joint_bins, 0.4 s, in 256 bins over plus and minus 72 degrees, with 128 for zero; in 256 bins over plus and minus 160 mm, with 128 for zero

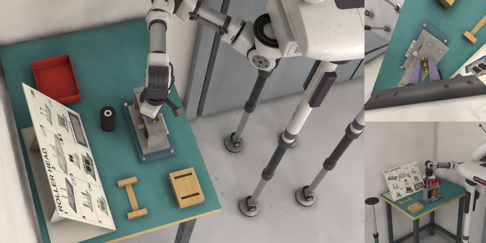R joints 35 103 -74 112 -71 99 -64, 635 168 139, 0 0 -100, 58 81 0, 17. Torso joints 569. Camera 848 1025 1701, -17 -46 -87, -98 18 9

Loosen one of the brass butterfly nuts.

127 128 128 128 128 129 127 103 128
